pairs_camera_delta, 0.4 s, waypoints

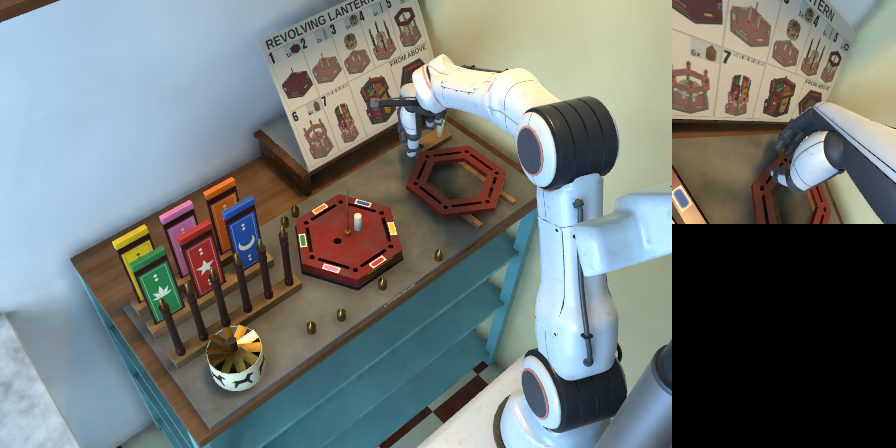R 165 -180 1484, 1 66 75, -1 -75 66, 26, tips 21 43 177, 34 90 178, 9 90 178, -14 57 93, -30 56 85. Base. Camera 1129, -2 -66 -75

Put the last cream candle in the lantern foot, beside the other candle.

position x=+85 y=-88 z=+98 rotation rx=+0.4 ry=+4.7 rz=+4.0 grip=-1 thumb thumb_x=+0 thumb_y=+0 thumb_z=+0 index index_x=+0 index_y=+0 index_z=+0 middle middle_x=+0 middle_y=+0 middle_z=+0 ring ring_x=+0 ring_y=+0 ring_z=+0 little little_x=+1 little_y=+0 little_z=-1 | base forward=+0 left=+0 turn_left=+0.0
